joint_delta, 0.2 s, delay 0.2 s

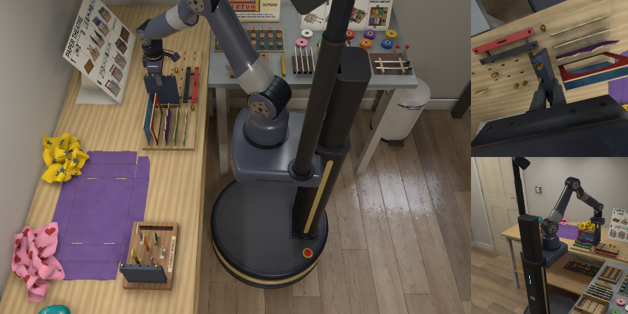R joints 27 42 87 0 51 -31, 473 -208 169, 0 0 -100, -6 100 0, 15. Torso joints 579. Base. Camera 104 876 1293, 4 -56 -83, -100 -7 0

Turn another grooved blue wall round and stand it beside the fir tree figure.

R482392467500641463485 B500500500
